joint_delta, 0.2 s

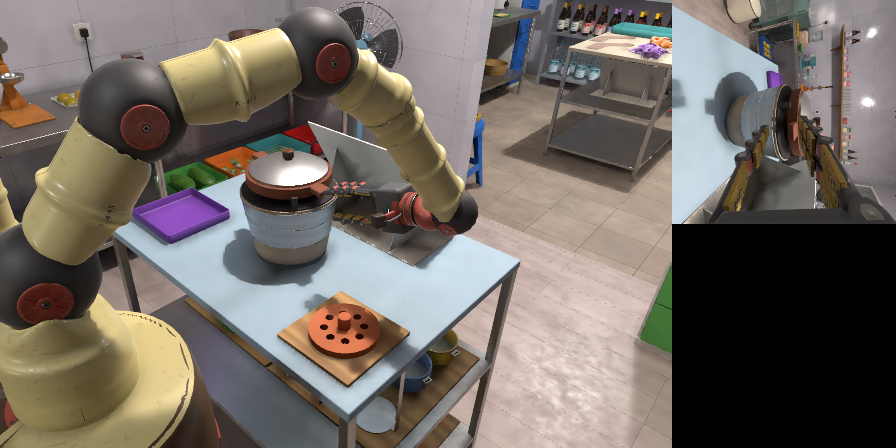R joints -3 38 31 74 63 89 -53, 570 278 1029, -39 87 -29, -8 28 96, 48. Torso joints 267. Base. Camera 126 -585 1569, 39 76 -52, 90 -44 1

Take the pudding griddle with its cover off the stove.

R507512520508584510458500
